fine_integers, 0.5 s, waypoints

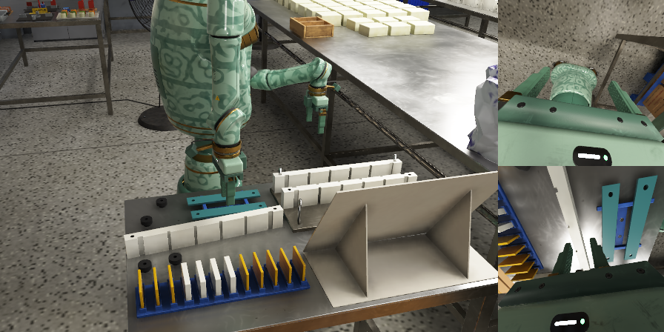R -39 -534 911, 0 0 -100, -8 100 0, 33. L 411 13 836, 0 0 -100, 0 -100 0, 110. Base. Camera -242 -1538 1545, 22 85 -47, 97 -25 1
-3944,-53421,91122,-1317,31362,18,3286,41118,1302,83611,31413,22,-27,11000,0,0,0

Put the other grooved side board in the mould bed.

-9788,-55087,88364,-1441,31415,-54,3286,41153,1291,83598,31421,22,-21,11000,1,0,0
